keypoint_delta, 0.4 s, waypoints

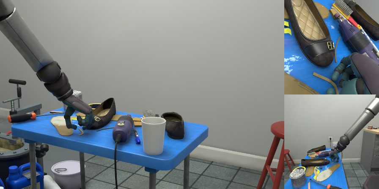R -216 414 1206, -9 100 -3, 96 10 28, 7, tips 17 32 106, 17 64 109, 6 43 74, -10 41 66, -21 39 60. Camera 424, 0 23 97, 100 -1 0

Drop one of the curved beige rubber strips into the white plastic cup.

R496511499533504510525497507t500500500i500498498m500500500r500500500l500500500
